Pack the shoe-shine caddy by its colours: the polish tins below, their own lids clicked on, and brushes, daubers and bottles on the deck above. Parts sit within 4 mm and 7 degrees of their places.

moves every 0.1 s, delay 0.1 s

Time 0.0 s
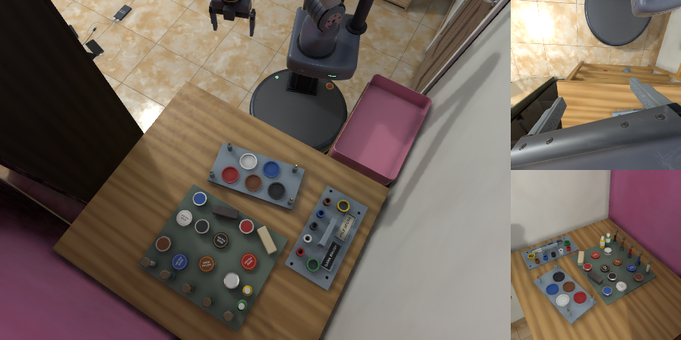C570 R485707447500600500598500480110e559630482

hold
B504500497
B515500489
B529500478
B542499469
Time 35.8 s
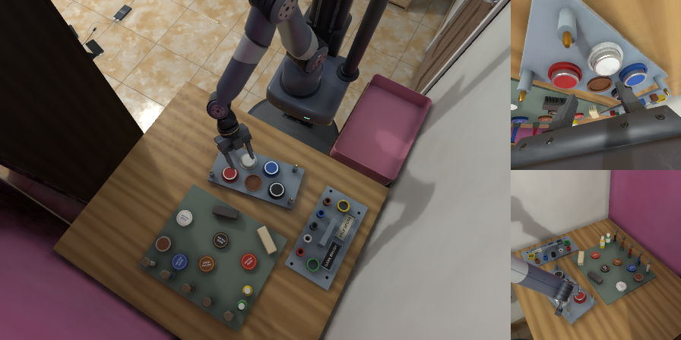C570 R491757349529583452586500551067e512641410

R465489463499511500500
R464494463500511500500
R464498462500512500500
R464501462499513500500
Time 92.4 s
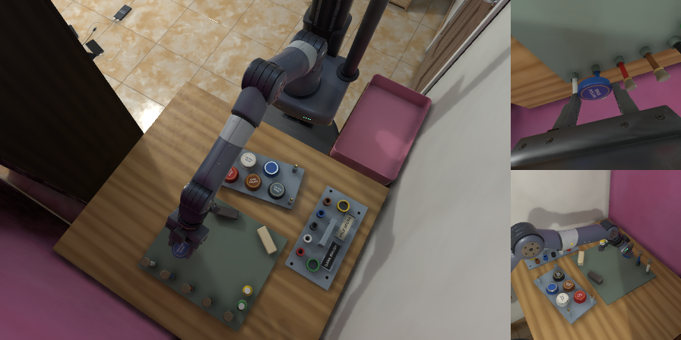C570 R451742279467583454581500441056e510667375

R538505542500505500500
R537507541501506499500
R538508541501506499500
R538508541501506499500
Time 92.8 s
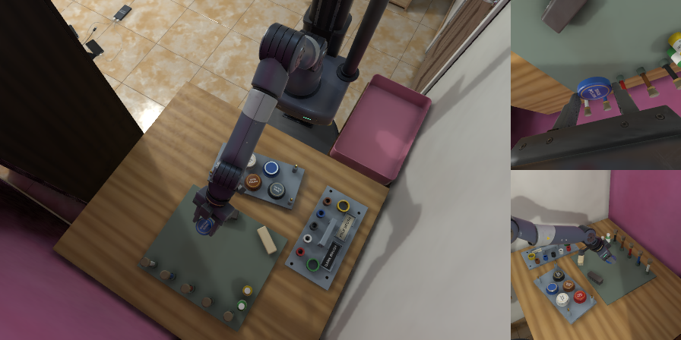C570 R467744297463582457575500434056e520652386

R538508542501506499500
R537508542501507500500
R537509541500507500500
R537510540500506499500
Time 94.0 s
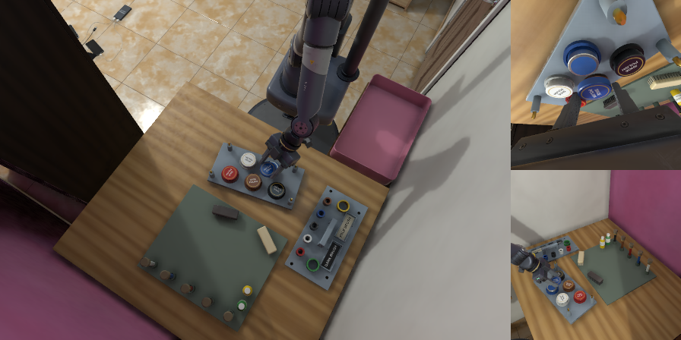C570 R513759346454583468557500418056e543636405

R508510509
hold
R500500501
hold
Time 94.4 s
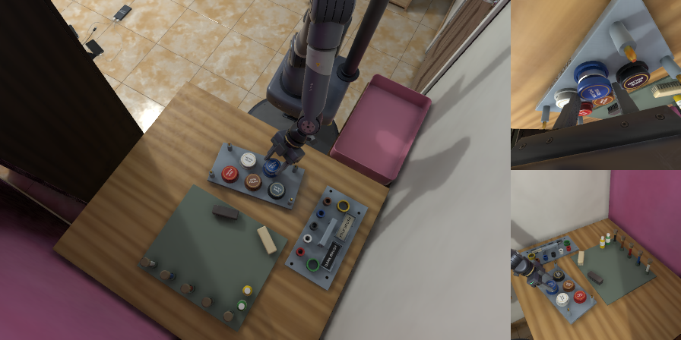C570 R516762349454583468556500417056e545637403

hold
hold
R499500500
hold
R499500500
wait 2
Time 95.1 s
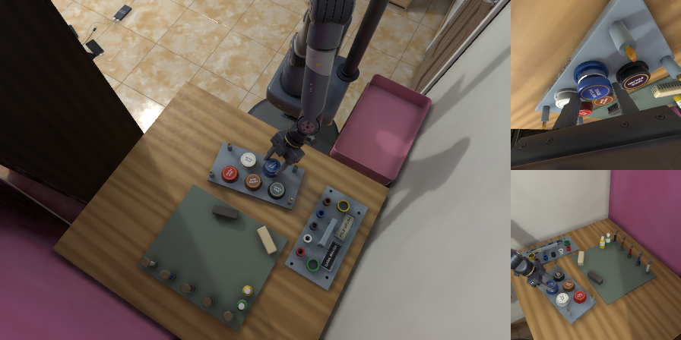C570 R516762349454583468556500417056e545637402

R498503500500500501500
R497507500
R498507500
R499505501
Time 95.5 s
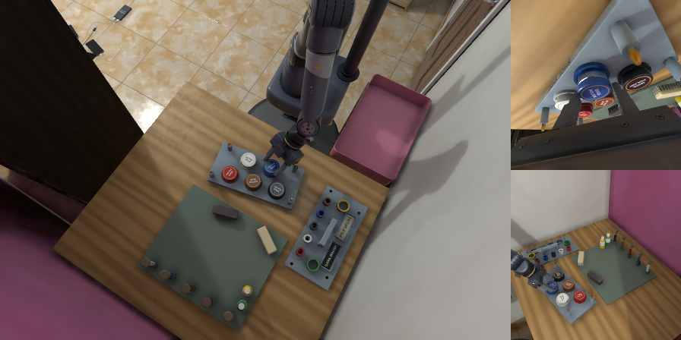C570 R516765349453582468556500417056e545639399

R499503501
R499503501
R500504501
R500503501
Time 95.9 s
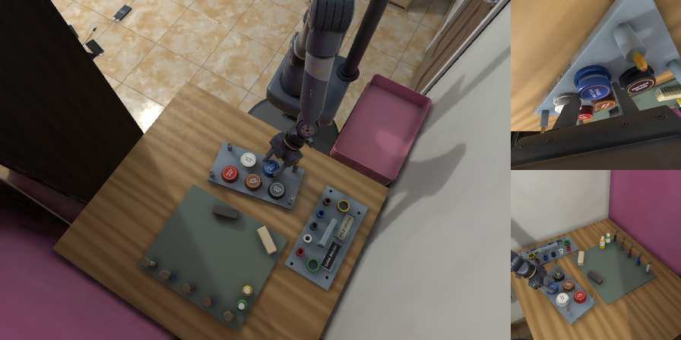C570 R515766349453582468556500417056e545640397

hold
hold
R499500501500500500510
hold
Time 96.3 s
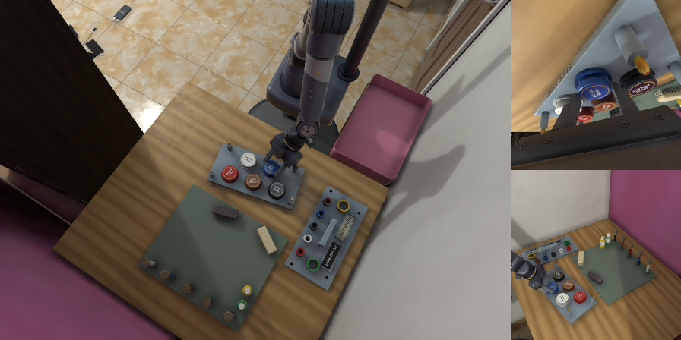C570 R515767349453582468556500417060e544640397

hold
hold
R500498500
R499493499
R498489499
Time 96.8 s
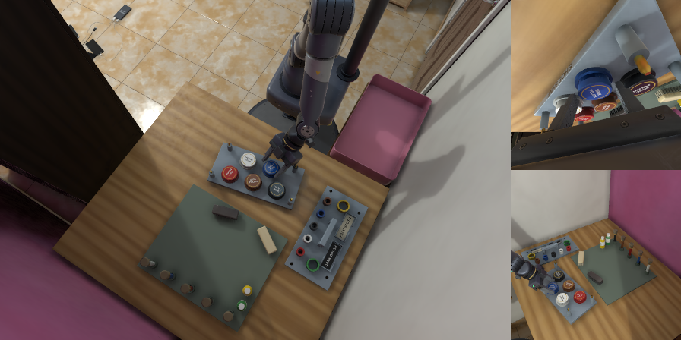C570 R515766349453582468556500417066e544639398

R498492500
hold
R499499500
hold
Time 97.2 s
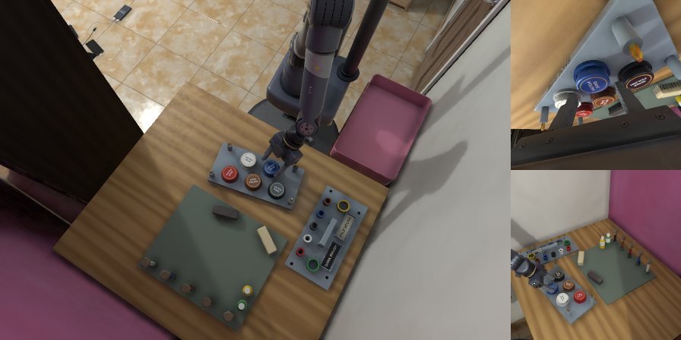C570 R515764349453582468556500417066e544638400

hold
R500500501500500500471
hold
hold
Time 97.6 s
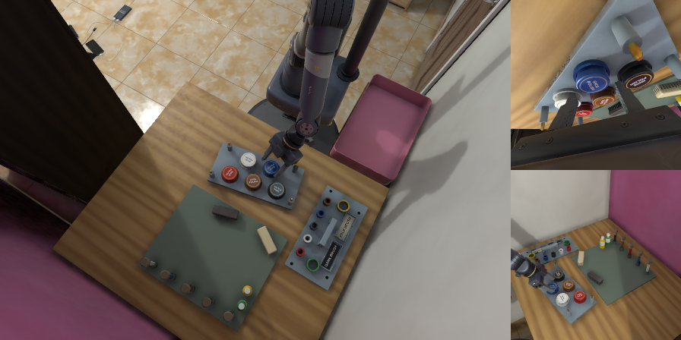C570 R515764349453582469556500417058e544638400

hold
hold
hold
R499500500
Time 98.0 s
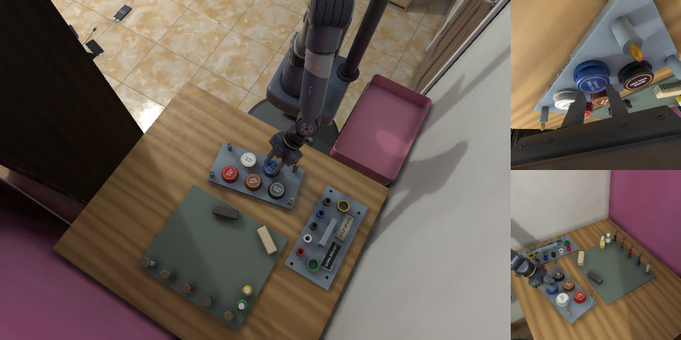C570 R515764349453582469556500417037e544638400

R499504500
R499509500
R498511500
R498513500
